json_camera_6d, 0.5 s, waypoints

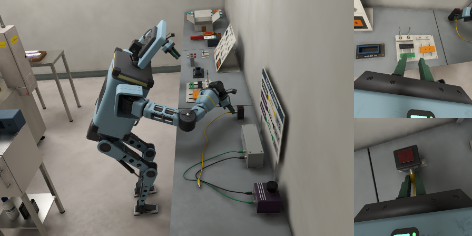R 353 -42 1959, 57 69 45, -5 58 -82, 13. L 6 -445 2243, 70 69 19, -34 56 -75, 32. Base. Camera 1163, -9 -82 -57
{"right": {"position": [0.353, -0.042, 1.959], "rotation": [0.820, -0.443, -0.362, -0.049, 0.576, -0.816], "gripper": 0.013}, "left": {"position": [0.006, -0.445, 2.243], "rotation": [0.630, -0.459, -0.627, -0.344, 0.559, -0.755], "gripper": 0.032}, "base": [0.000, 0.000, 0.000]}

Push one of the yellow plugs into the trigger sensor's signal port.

{"right": {"position": [0.352, -0.043, 1.960], "rotation": [0.818, -0.445, -0.364, -0.049, 0.577, -0.815], "gripper": 0.029}, "left": {"position": [0.006, -0.445, 2.243], "rotation": [0.630, -0.459, -0.627, -0.344, 0.559, -0.755], "gripper": 0.032}, "base": [0.000, 0.000, 0.000]}
